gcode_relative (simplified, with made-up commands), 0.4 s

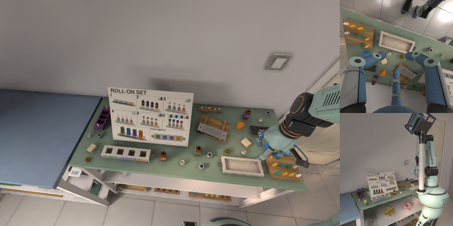R 320 -118 1020, -1 -1 -100, 22 98 -1, 49, tips 0 -35 147, 27 15 147, -27 15 147. Base. Camera 44 218 1562, 62 7 -78, 11 -99 0

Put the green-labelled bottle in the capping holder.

G91 G1 X13.3 Y47.8 Z-20.9 A-0.1 B0.4 C-3.3 S30.7
M100 (thumb) 0.0 8.1 1.1
M100 (index) 2.1 1.8 0.7
M100 (middle) -2.2 1.8 0.7
